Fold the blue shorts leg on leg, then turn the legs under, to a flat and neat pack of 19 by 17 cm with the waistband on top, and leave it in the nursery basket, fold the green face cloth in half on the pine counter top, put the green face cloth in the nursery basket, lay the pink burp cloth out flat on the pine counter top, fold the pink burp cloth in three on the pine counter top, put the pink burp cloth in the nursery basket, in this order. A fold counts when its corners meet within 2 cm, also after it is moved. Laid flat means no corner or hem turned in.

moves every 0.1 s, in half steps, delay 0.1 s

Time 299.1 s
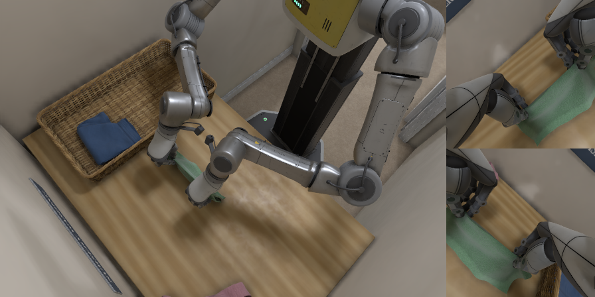C562 R471755369513598516438521424000t517540635i529553635m506556637r489551631e482702470 L499755340517598513579479558000t517460634i525443636m505443636r489449631e598700332

R484514488t504531487 L484514486t503473489
R484514488t504531487 L484514488t503473489
R486516487t504531487 L486516487t503473489
R486516487t504531487 L487516489t503473489
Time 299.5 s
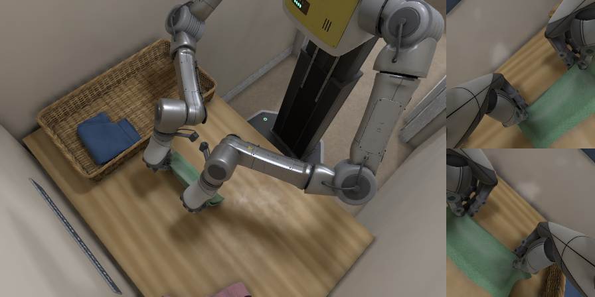C562 R468758366513598516438521424000t517540635i529553635m506556637r489551631e482701466 L495758337517598513579479558000t517460634i525443636m505443636r489449631e595700332

R487516489t504531487 L489516489t503473489
R487514491t504531487 L489514489t503473489
R489514491t504531487 L489514489t503473489
R489514491t504531487 L487514491t503473489
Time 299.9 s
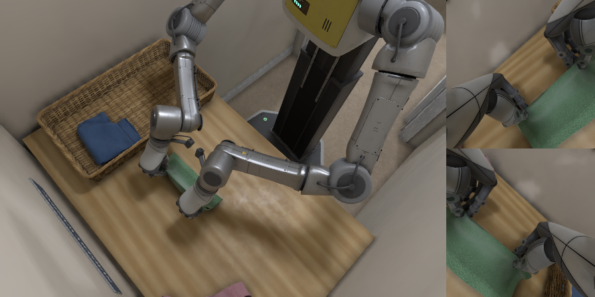C562 R464762363513598516438521424000t517540635i529553635m506556637r489551631e483701463 L492762334517598513578479558000t517460634i525443636m505443636r489449631e593700333

R489512491t504531487 L489514491t503473489
R490512493t504531487 L491512490t503473489
R490512493t504531487 L492510492t503473489e482494503
R492512494t504531487 L492510494t503473489e482494503
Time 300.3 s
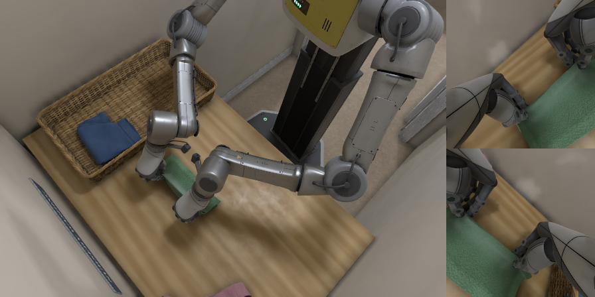C562 R462765360513598516438521424000t517540635i529553635m506556637r489551631e485700459 L489765331517598513579479558000t517460634i525443636m505443636r489449631e590700334

R492510494t504531487 L492510494t503473489e485498504
R493508496t504531487 L493510496t503473489
R495506497t504531487 L495506495t503473489
R498502499t504531487 Lt503473489
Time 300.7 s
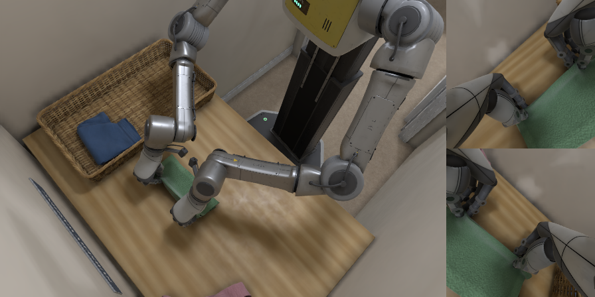C562 R460768359513598516438521424000t517540635i529553635m506556637r489551631e486699457 L488768330517598513579479558000t517460634i525443636m505443636r489449631e588700335

Rt504531487 Lt503473489
Rt504531487 Lt503473489
Rt504531487 Lt503473489
Rt503529488i492487494m500490495r500501501 Lt503475489i497515493m501509495r500499500
Rt501516493i494497498m501500497r499509502 Lt501487495i499504497m501500498r500491501
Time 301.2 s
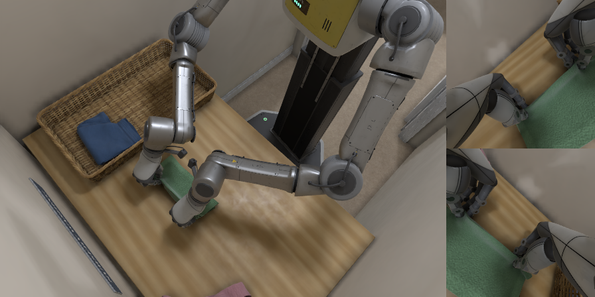C562 R460769358513598516438521424000t517540635i529553635m506556637r489551631e486699456 L487769329516598513579479558000t517460634i525443636m505443636r489449631e588700335

Rt499494498i497514501m501516500r499522502 Lt498507499i501484501m501487500r500482502
Rt497482499i498523499m500520499r500522500 Lt497518500i500483500m500483499r500472501
Rt496479500i499521499m500516499 Lt496521501i500481499m500485499r500480500
Ri499514499m500510499r500509498 Lt498513501i500490499m500488500r500490498
